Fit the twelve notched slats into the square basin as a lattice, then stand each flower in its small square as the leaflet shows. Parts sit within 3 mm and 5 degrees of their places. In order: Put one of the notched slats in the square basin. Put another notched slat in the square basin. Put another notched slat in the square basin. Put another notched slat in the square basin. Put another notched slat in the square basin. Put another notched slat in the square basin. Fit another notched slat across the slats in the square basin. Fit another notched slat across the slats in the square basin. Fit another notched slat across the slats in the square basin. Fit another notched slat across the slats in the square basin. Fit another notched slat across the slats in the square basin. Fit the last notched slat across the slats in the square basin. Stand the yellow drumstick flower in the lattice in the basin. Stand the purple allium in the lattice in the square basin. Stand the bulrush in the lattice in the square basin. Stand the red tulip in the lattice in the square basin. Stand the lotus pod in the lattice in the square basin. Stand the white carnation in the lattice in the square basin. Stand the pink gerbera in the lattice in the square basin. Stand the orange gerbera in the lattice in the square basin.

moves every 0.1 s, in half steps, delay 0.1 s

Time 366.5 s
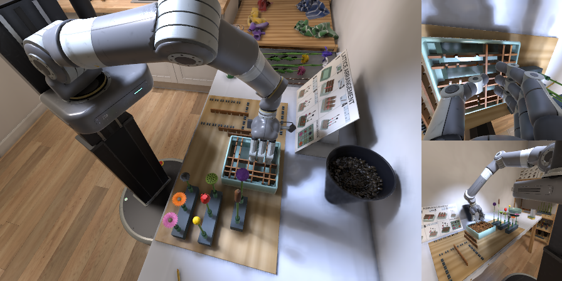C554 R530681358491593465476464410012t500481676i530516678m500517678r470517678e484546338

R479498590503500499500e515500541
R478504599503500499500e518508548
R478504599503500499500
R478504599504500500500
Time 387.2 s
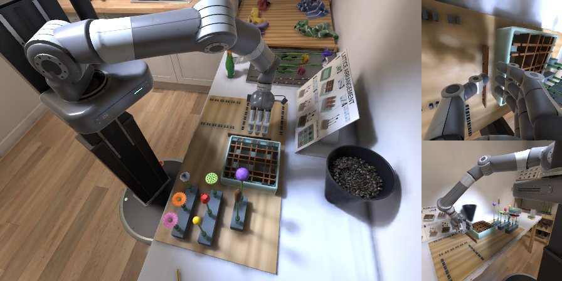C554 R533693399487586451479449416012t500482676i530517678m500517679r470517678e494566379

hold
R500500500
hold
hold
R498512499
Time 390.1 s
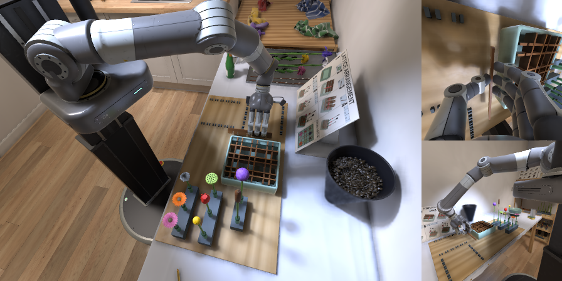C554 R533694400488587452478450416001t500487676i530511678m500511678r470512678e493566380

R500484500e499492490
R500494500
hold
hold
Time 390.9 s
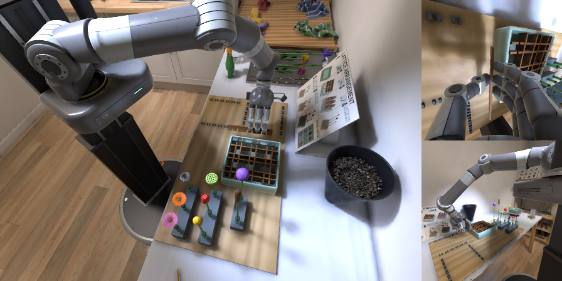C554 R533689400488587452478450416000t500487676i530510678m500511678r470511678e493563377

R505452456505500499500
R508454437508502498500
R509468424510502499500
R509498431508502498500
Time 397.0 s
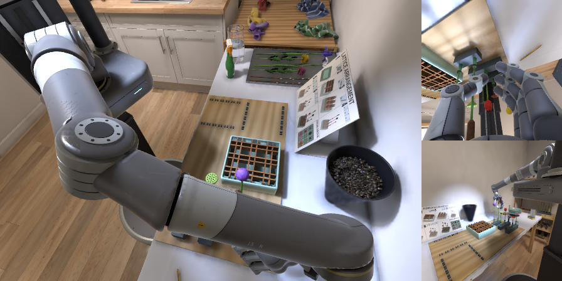C554 R506660277457587523434487426012t500481676i530516678m500516678r470516678e449567291

R409500499
R428498511502502501500
R453498512
R476500509501500503500
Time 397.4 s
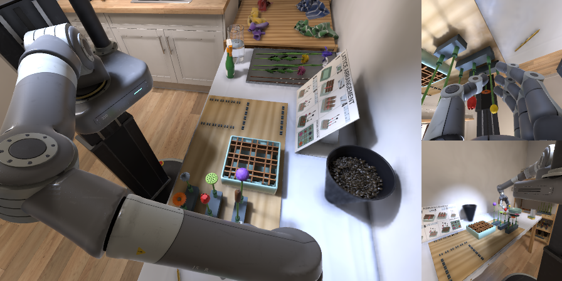C554 R488660277457586526432488428012t500481676i530516678m500516678r470516678e431563282

R490500505
hold
hold
hold
R490500508t500497500i500504500m500504500r500504500
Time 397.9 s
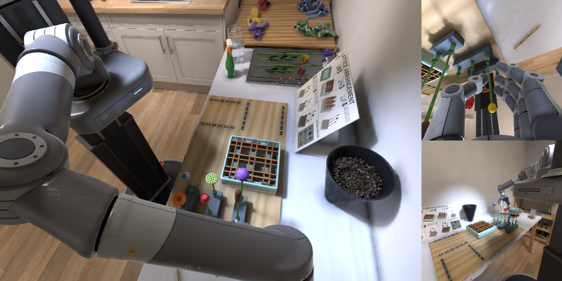C554 R486660278456586526432487428012t500481676i530516678m500516678r470516678e429561281

R481498516t500496500i500505500m500505500r500505500
R474498524502500501500i500504500
R471498529
R469498533e467488492
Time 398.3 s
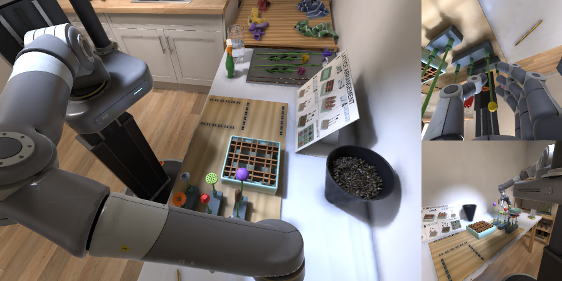C554 R482660281455586526432487428019t500478676i530520678m500520678r470520678e425559281

R469498533e467490492
R475500527e475494495
R484500519
R493500512
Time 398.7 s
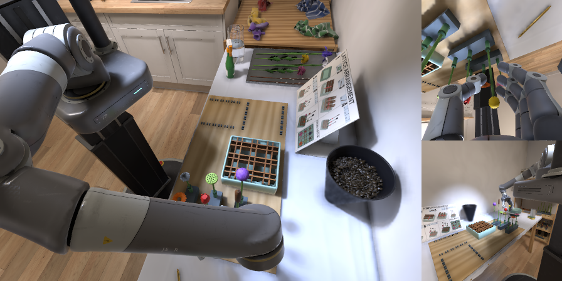C554 R475660288455586526432487428021t500477676i530521678m500521678r470521678e418557279

R497500505
hold
hold
hold
Rt500506500i500494500m500494500r500494500
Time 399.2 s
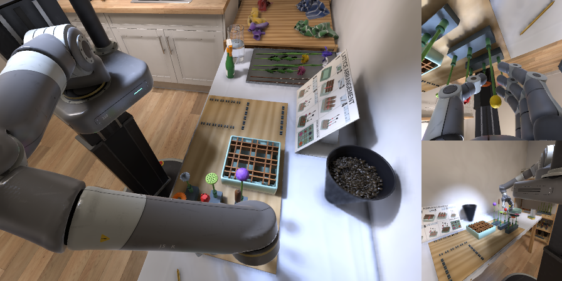C554 R475660289455585527432487428021t500477676i530521678m500521678r470521678e418557279

hold
Rt500506500
Rt500506500i500494500m500494500r500494500
Rt500506500i500494500m500494500r500494500
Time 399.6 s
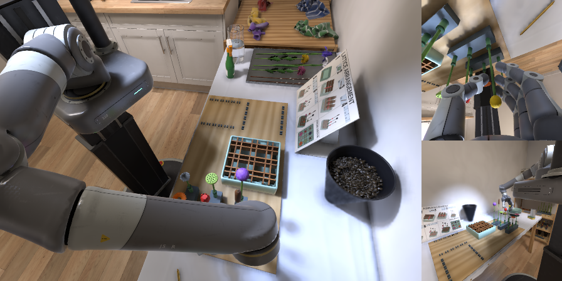C554 R475660289455585527432487428010t500482676i530515678m500516678r470515678e418557279

Rt500506500i500494500m500494500r500494500
Rt500506500i500494500m500494500r500494500
Rt500502499i500499499m500498499r500499499
Rt500504498i500499499m500496498r500499499
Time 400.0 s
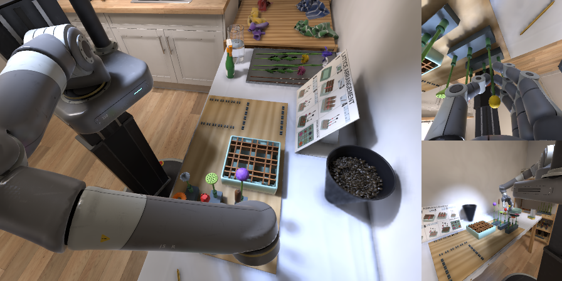C554 R475660289455585527432487428002t500487677i530509679m500512680r470509679e418557279

Rt500504497m500496497
R500492500t500507497i500497499m500493497r500498499
R500478500t500506498m500493498
R500462500
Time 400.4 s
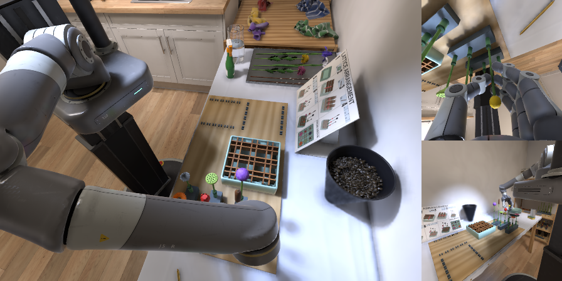C554 R475658289455585527432487428001t500488676i530508677m500512679r470508677e418556279

R500448500i500499500
R500450500e492466505
R500462500e493478503
R498476499
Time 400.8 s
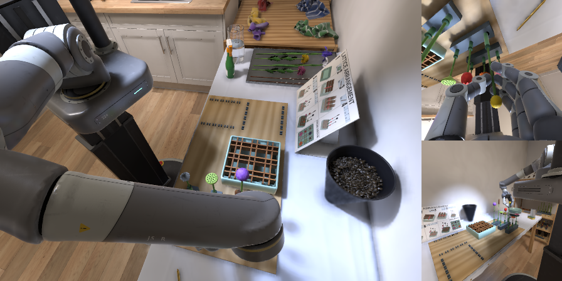C554 R475648289456586526432487428001t500488676i530506677m500513679r470507677e416549280

R500488500
hold
hold
hold
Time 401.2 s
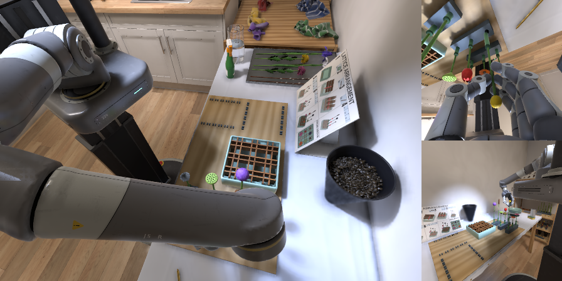C554 R475646289455585527432487428001t500488676i530506677m500513679r470507677e416547280

R495490513
R488478528500498500500
R480466549500496500500
R476456567499494502500e480458509
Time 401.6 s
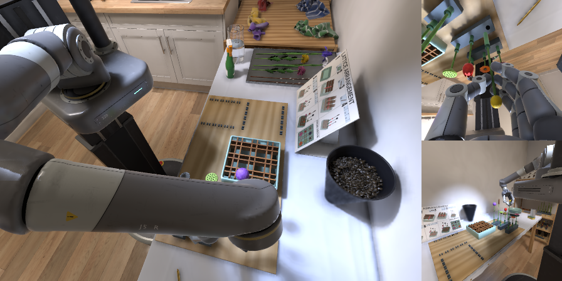C554 R473643293455585526433487427001t500488676i530506677m500513679r470507677e415544281

R480452584499494502500
R487456595502494501500
R501468603501492503500
R515482607501494503500e542482516
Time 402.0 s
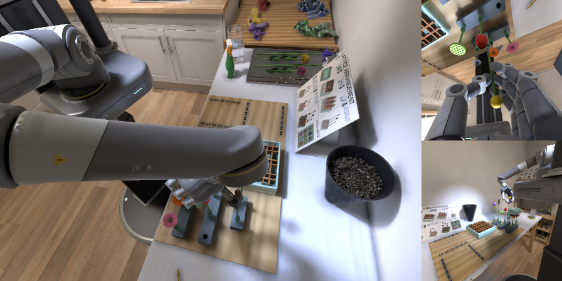C554 R469633312454586523437486424001t500488676i530506677m500513679r470507677e412534284

R531498605502496501500e557502513
R541508599502496501500e571510517
R549514597502494501500t500504499m500492497e583518522
R555516596502496501500e586526524
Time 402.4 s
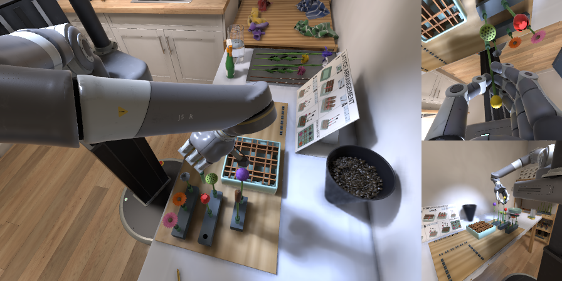C554 R477633335451585521440485421001t500488676i530506677m500513679r470507677e425532288

R558516593502496501500e586522531
R560514590500496500500e587524538
R563510589501494498500e582536538
R567508587501494498500e581552537
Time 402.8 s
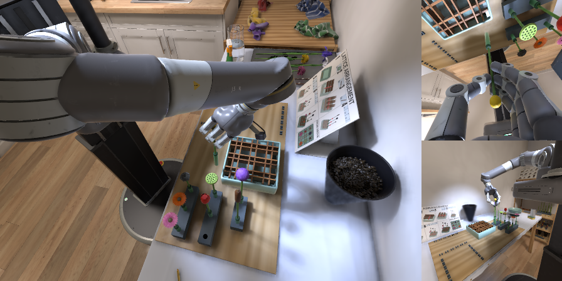C554 R490637356449584519444484419001t500488676i530506677m500512679r470507677e445537295

R569506583500496500500e579562540
R570506582500496500500e575568545
R567504575501494498500e567566547
R557506564501494498500e555560545
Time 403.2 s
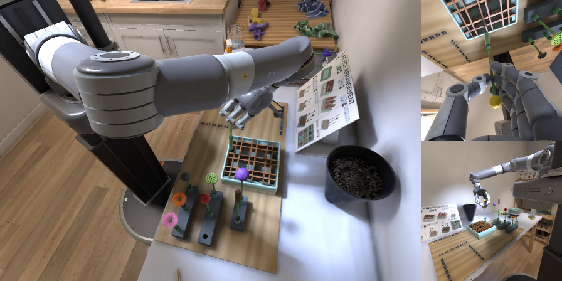C554 R505638374448584517448484416001t500488676i530506677m500512679r470507677e463550305

R536512540e535548531
R518518517
R507514504
R502506501
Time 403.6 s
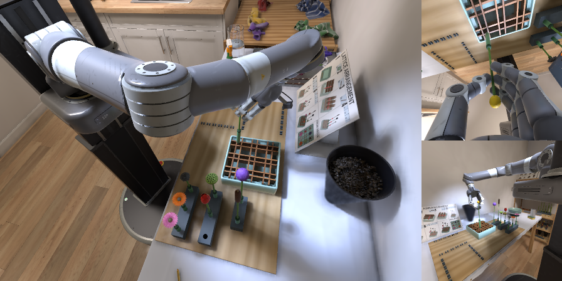C554 R512641382448584516449484415001t500488676i530506677m500512679r470507677e472560312

hold
hold
hold
R498504499501500498500
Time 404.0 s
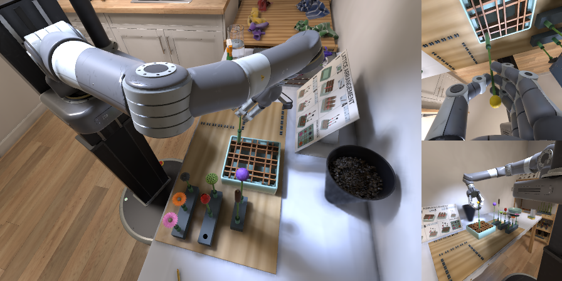C554 R513641382448584516449485415001t500488676i530506677m500512679r470507677e472561312

R498512499
R497518501
R497522501
R498528499
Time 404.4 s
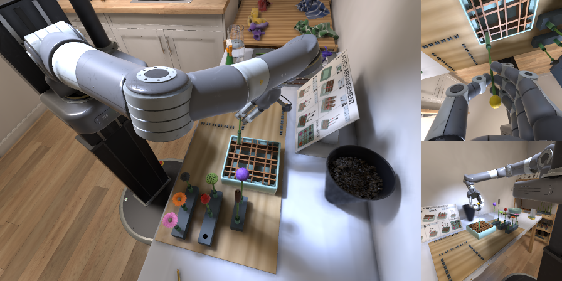C554 R512644382449584516449486415001t500488676i530506677m500512679r470507677e472562312

R501534498
R500542500e499538497
R500548500e498542499
R500540500501500498500
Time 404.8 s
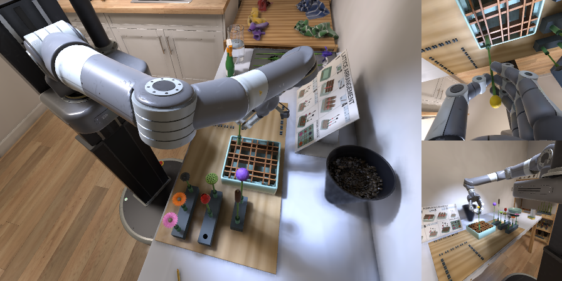C554 R512654382449584516449485415001t500488676i530506677m500512679r470507677e472570312

R499524502
R498512499
hold
hold
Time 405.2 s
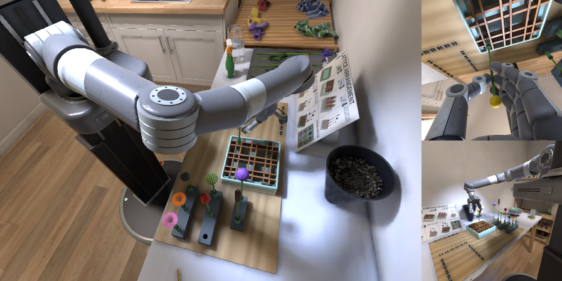C554 R512658382449584517449486415001t500488676i530506677m500512679r470507677e472572312

hold
Rt500502499m500496498
R500500500t500501500m500499500
Rt500498500i500502500m500502500r500502500
Rt500497500i500503500m500503500r500503500
Rt500495500i500505500m500504500r500505500
Rt500492499i500509500m500507499r500509500
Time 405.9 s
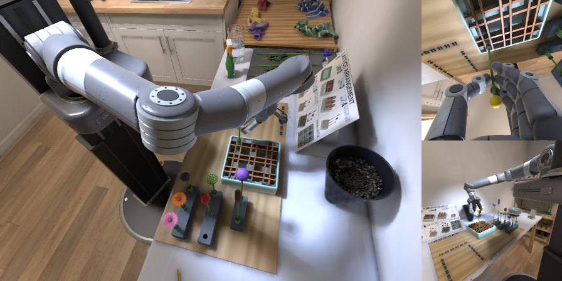C554 R512658382449585517449486415005t500486677i530508677m500515679r470509677e472572312

Rt500486500i500516501m500513499r500516501
Rt500488499i500515501m500510499
Rt500491500r500510501
Rm500502500
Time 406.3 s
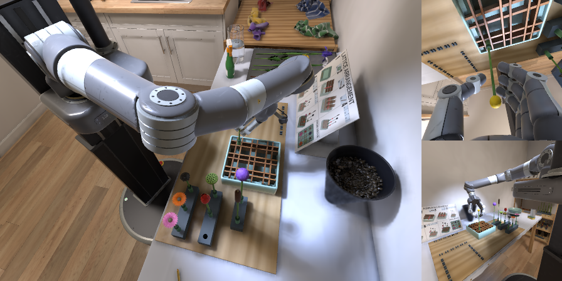C554 R512658382449585517449486415028t500474676i530522678m500526678r470523678e472572312

Ri500502500
hold
R508500495
R519500488
R527500481
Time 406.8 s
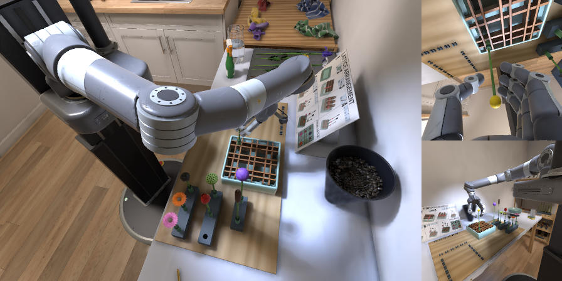C554 R513658382449585517449486415031t500472676i530526678m500526678r470526678e472572312

R531500476
R535500472
R543500467500500500500e513506517
R540500456501490503500e512512519
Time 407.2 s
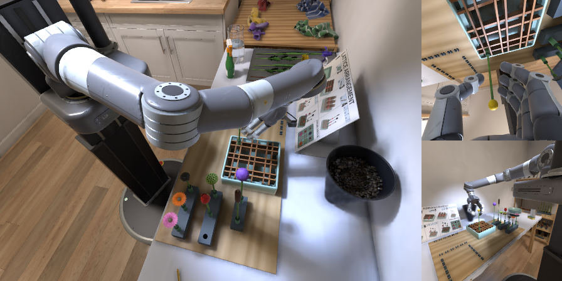C554 R520658376449584517449486415031t500472676i530526678m500526678r470526678e474572315

R523498442501472505500
R505496433503458507500
R494494429502450508500
R488498427502446508500
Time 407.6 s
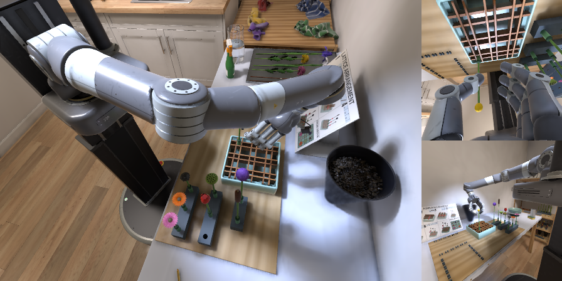C554 R525657364444582508466486407031t500471676i530526678m500526678r470526678e477573319

R489500426502446508500
R496506418502458508500
R507516406500476504500
R511520404500480504500
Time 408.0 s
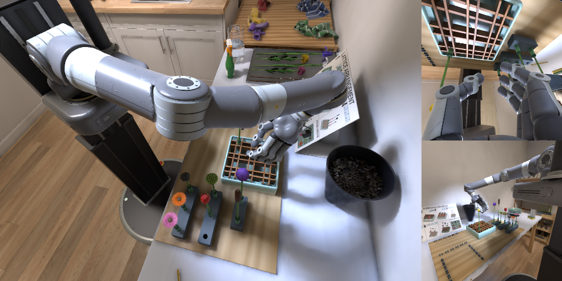C554 R523658344439579487505488401031t500471676i530526678m500526678r470526678e477574319

R505514410501470505500e496504495
R500508430501468505500e496492495
R497504454500474504500
R498504473499484502500
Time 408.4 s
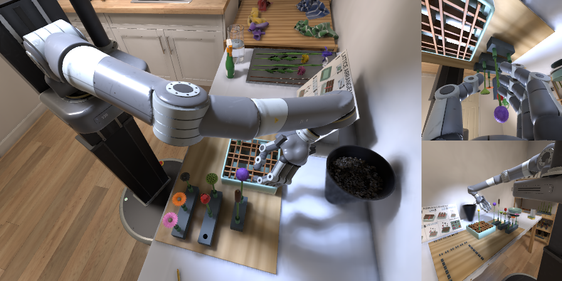C554 R525660327440577478523490403031t500471676i530526678m500526678r470526678e476575318

R500500488
R498500496498498499500
hold
hold
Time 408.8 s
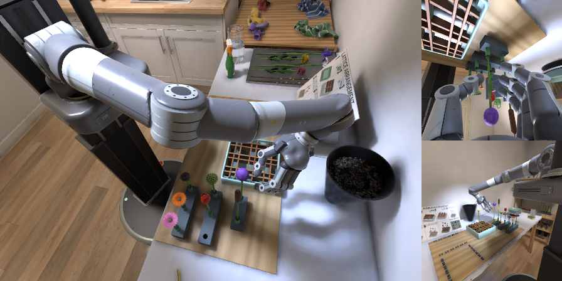C554 R524661323441576473530490405031t500471676i530526678m500526678r470526678e476575317

R503492490
R507482481
R512470465e505472503
R517460452
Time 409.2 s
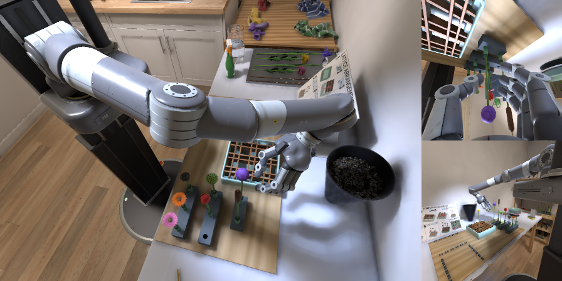C554 R525659321441576473530490405031t500471676i530526678m500526678r470526678e476574316

R522448441
R520444435
R518448439
R516458449e509478512
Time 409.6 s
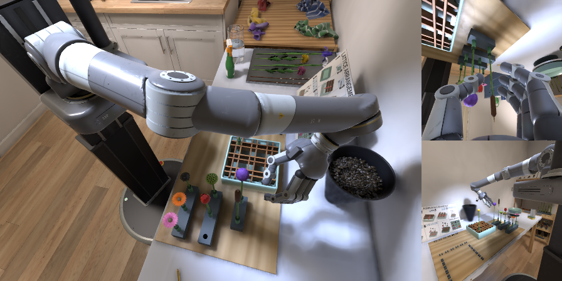C554 R529648309441576473530490405031t500471676i530526678m500526678r470526678e476567317

R512470465
R508480479
R504492489
R501496494
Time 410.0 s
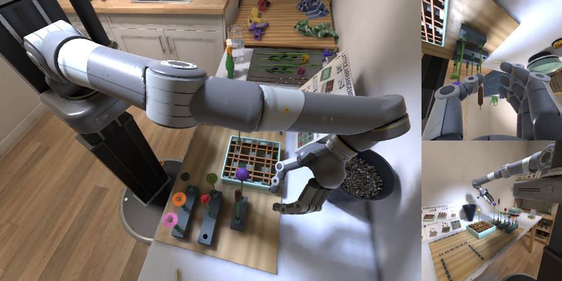C554 R532641300441576474530490405031t500471676i530526678m500526678r470526678e477564319

hold
hold
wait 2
R501500503
R502500504
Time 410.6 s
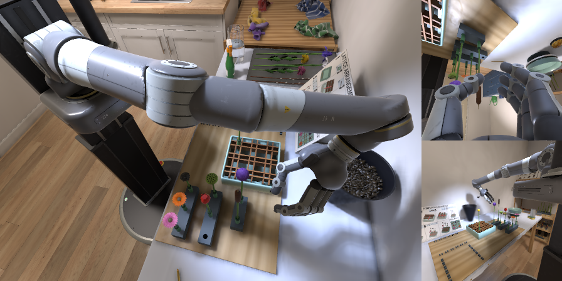C554 R532641300441576473530490405031t500471676i530526678m500526678r470526678e477564319

R504498505498500499500
R503498507498500496500
R505498508496502495500
R507498509494502494500e502488504
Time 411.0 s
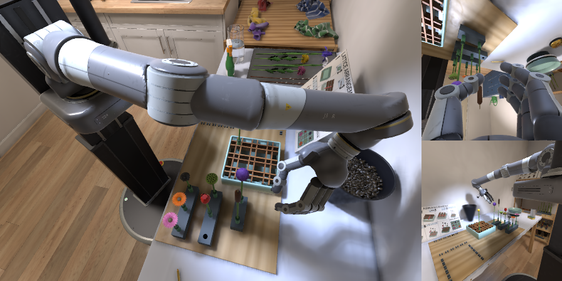C554 R533641301442577472529488405031t500471676i530526678m500526678r470526678e477563319

R507498511494500494500e506482506
R509496512494500494500e501482505
R511496513492502493500e500484507
R510498515493502491500e501480505
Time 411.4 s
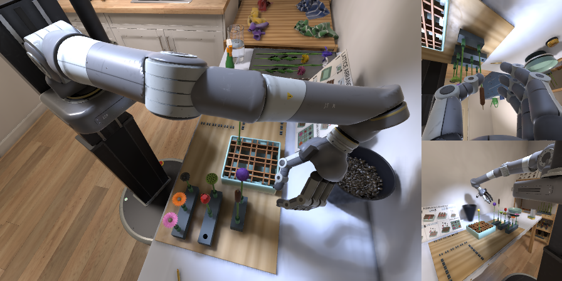C554 R535640303445577469528483406031t500471676i530526678m500526678r470526678e478560320

R511498516492500490500e500478504
R511496516492500490500e500476507
R510498518493502489500e500474507
R513498517491502488500e498472508
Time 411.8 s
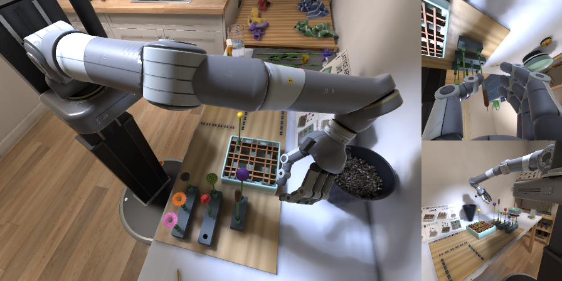C554 R537640306450579465526475407031t500471676i530526678m500526678r470526678e478556322

R513500517489500487500e499472509
R515500518490500485500e496470507
R513502517491500483500e496468507
R511500516491498483500e497464510
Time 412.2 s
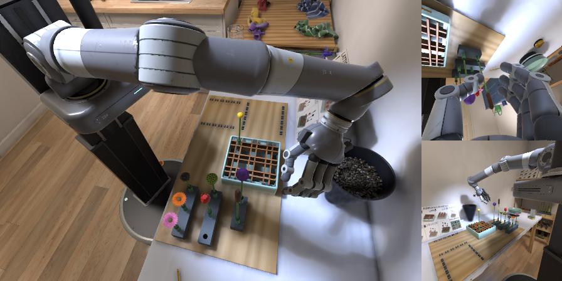C554 R540640310458581459522466409031t500471676i530526678m500526678r470526678e478550324

R511500516491498483500e497464512
R511502516492498481500e496460514
R512504514493498480500e495460513
R512504514495498481500e493462515
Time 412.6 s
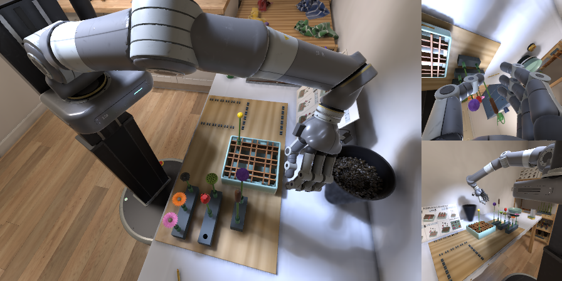C554 R543641314469583453518457412031t500471676i530526678m500526678r470526678e478542327

R511504513495496481500e492460516
R510502511496496479500e489456514
R507502511496496479500e488456516
R505502510498494480500e488458516
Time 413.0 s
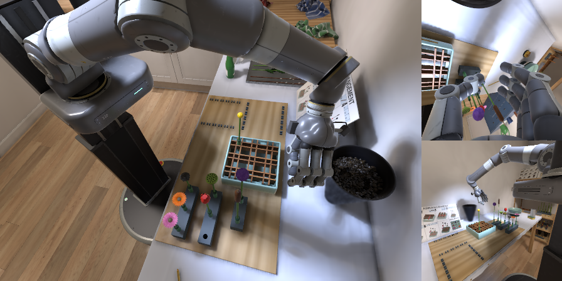C554 R546642316482584449513451414031t500471676i530526678m500526678r470526678e476533331

R504504509501494479500e485456517
R499502509501494479500e484454519
R497500510502494480500e483454520
R497500510504494481500e480456521
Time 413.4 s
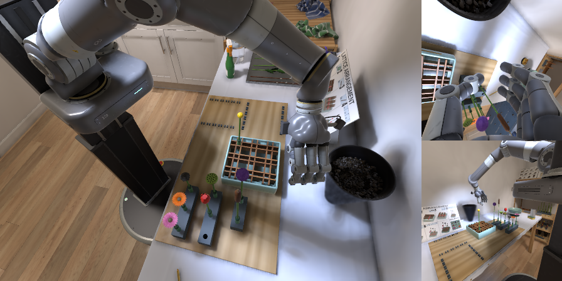C554 R548643318498585447509448415031t500471676i530526678m500526678r470526678e473523335

R496502507505494480500e479456520
R495500509507492481500e477456519
R495498509510492480500e477458519
R499496506511492478500e476462516
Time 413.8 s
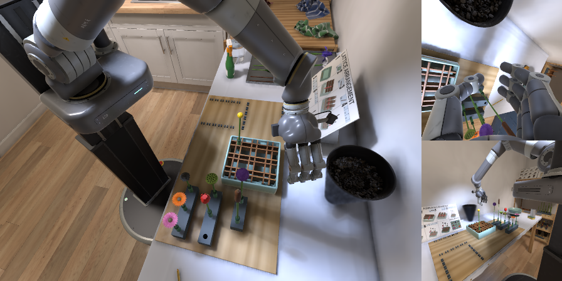C554 R547643320513586451506450414031t500471676i530526678m500526678r470526678e469514340

R506494506511492478500e477468514
R514494508513492478500e481474512
R523492509516490477500e483478509
R533488511516490477500e488482504
